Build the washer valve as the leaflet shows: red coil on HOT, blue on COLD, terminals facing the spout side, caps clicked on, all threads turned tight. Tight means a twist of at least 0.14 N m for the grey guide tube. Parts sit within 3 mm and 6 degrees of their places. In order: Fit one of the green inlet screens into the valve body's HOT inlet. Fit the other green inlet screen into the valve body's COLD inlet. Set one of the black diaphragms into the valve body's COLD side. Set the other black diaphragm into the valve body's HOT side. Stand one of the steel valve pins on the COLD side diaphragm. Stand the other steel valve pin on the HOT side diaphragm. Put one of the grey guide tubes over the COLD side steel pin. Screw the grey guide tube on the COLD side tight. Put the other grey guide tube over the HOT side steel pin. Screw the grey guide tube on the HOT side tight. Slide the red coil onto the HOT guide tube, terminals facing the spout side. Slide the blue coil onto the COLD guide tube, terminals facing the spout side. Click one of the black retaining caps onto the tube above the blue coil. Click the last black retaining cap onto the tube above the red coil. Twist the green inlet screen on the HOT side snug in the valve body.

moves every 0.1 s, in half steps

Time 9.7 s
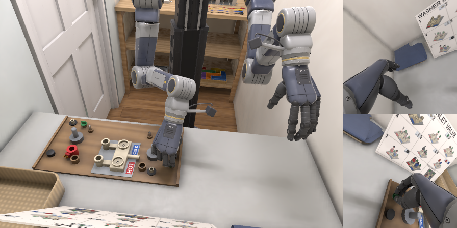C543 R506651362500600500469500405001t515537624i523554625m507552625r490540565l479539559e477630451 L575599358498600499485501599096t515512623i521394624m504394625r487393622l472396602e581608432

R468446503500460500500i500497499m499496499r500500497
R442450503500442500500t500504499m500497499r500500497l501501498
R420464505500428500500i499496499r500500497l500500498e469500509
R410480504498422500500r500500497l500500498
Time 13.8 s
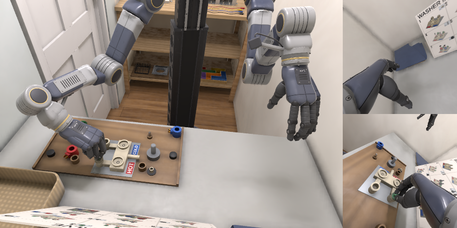C543 R447646364508600496598491483000t515540624i523553625m506549624r490541560l478541554e446613434 L574599358498600499485501599096t515512623i521394624m504394625r487393622l472396602e581608432

R502506504
Rt501504499
Rm500499500
Rr500501499l501500499
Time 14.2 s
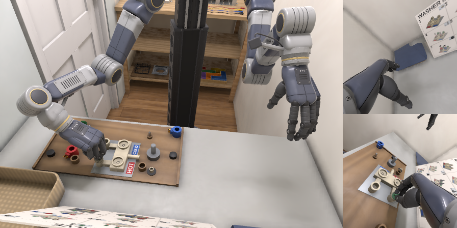C543 R447647364508600496598491483000t515540624i523553625m506549624r490541560l478541554e446613434 L574599358498600498485501599096t515512623i521394624m504394625r487393622l472396602e581608432

hold
Ri499497499
R503502506500502500500m500498499r500500499
R503500506500512500500
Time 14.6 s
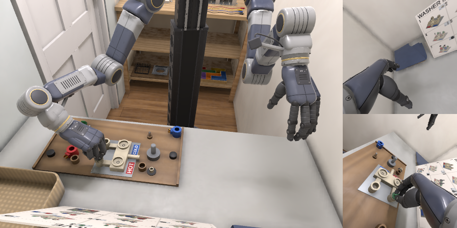C543 R447647364508600496598491482000t515540624i523553625m506549624r490542559l479541553e446613435 L574599358498600499485501599096t515512623i521394624m504394625r487393622l472396602e581608432

R501498506500522498500
R501498506500528498500
R503498506500530500500
R503498506500530500500 L502498504
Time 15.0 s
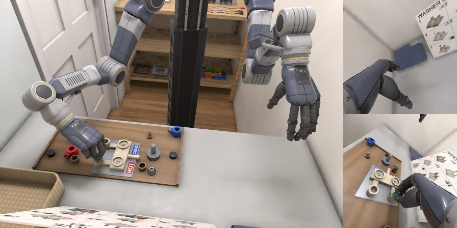C543 R447647364508600494594490467000t515540624i523553625m506549624r490542558l479541553e449618439 L574599358498600499485501599096t515512623i521394624m504394625r487393622l472396602e581608432

R503498506500528500500
R503498506500528500500
R503500506500528500500e512516523
R503500506500518500500
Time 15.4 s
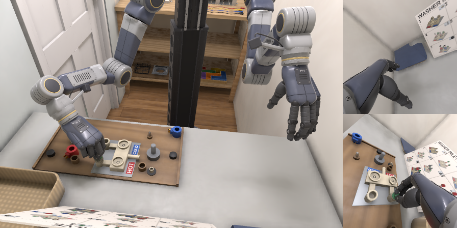C543 R447647364507600493585490448000t514540624i523553625m506549624r490542558l479541553e452622444 L574599358498600499485501599096t515512623i521394624m504394625r487393622l472396602e581608432

R504500504
R504502504t504505499i500497499
hold
hold
R502498502
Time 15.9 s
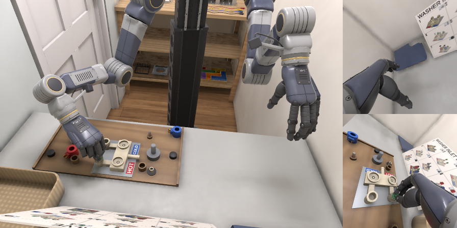C543 R447647364506599492582490443000t514540624i524553625m506549624r490542558l479541553e453622445 L574599358498600499485501599096t515512623i521394624m504394625r487393622l472396602e581608432

R502498502500500500500
hold
hold
hold
R502498502
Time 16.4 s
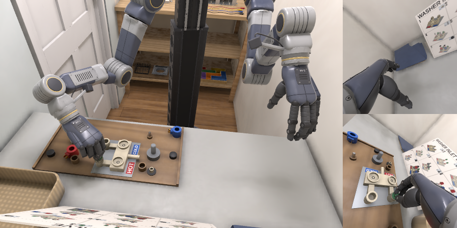C543 R447647364506600492582490443000t514540624i524553625m506549624r490542558l479541553e452622445 L574599358498600499485501599096t515512623i521394624m504394625r487393622l472396602e581608432

hold
hold
hold
R502500504t501502500i499498500m500499500
R503500506t500499500i500501500m500501500
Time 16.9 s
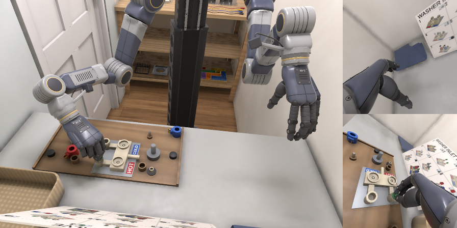C543 R447647364506599492582490443000t515540624i524553625m506549625r490542558l479541553e452622445 L574599358498600499485501599096t515512623i521394624m504394625r487393622l472396602e581608432

R503500506502500500500t500498500i500502500m500502500
Rt500497500i500503500m500503500
R502492504t501496500i500504500m500504500
R501482506t501490500i500508500m500513501r500500502l500500502
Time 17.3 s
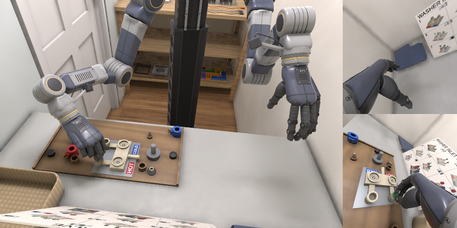C543 R447647364506600493582491443001t514537624i524556625m506552624r490542558l479541553e452622445 L574599358498600499485501599096t515512623i521394624m504394625r487393622l472396602e581608432

R492470523500512502500m500515501r500499505
R482462542502524502500t500495500i500505500m500514500
R469468563502536502500m500505500r500499505l500500502
R459480578504544502500m500499500r500500502
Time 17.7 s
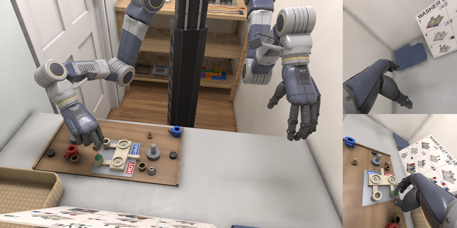C543 R443640372504600493571492430020t515530624i524563625m506567625r490540564l478541555e455625450 L574599358498600499485501599096t515512623i521394624m504394625r487393622l472396602e581608432

R455492584504548502500r500500502l500500502
R455496584506548501500
R457500584506548501500m500499500l500500501
R457504582506548501500l500499501
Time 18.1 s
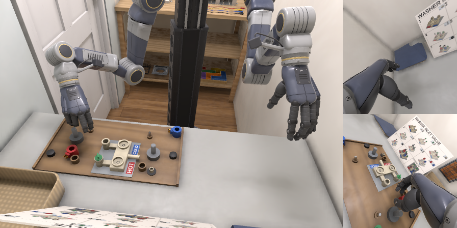C543 R433639391501600496542496409019t515530624i524564625m506564625r490540566l478541557e464630460 L574599358498600499485501599096t515512623i521394624m504394625r487393622l472396602e581608432

R457512580506548501500
R460518574506546501500
R472524551504534500500l501500501
R486524527504522500500
